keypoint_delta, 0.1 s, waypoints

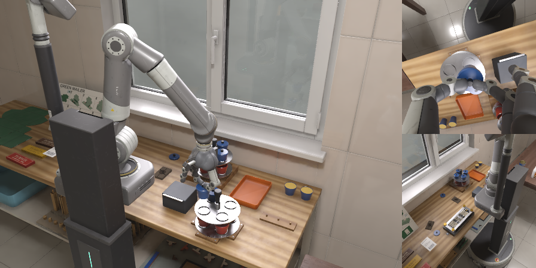R 9 883 1201, 0 100 1, -66 -1 75, 7, tips 0 -14 157, 30 95 176, 0 17 159, -30 95 176. Base. Camera 1098, 0 48 88, 100 0 0

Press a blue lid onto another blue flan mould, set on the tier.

R500511501496500503506500493t500512493i500501501m500479488r500501500 B500500500
